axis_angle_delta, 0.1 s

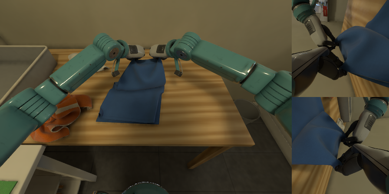R 698 -66 146, 65 -17 -74, 32 95 7, 0, tips 14 37 124, 22 51 126, 2 49 126. L 698 53 145, 66 15 -73, -30 95 -7, 1, tips 14 -33 125, 22 -49 125, 8 -49 126. Base. Head 0 53. Camera 162 0 527, 61 0 -79, 0 -100 0

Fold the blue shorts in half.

right position: 1.4 -0.1 0.1; rotation: -0.51 -0.86 -0.04 0.1; thumb: 0.5 2.9 -1.3; index: -0.4 -2.3 -1.1; middle: 0.3 -1.0 -0.6
left position: 1.5 0.0 0.1; rotation: 0.20 0.98 -0.02 0.4; gripper: 0.0; thumb: 0.4 -3.0 -1.3; index: -0.4 2.0 -1.0; middle: -0.3 1.1 -0.6
base: 0.0 0.0 0.0
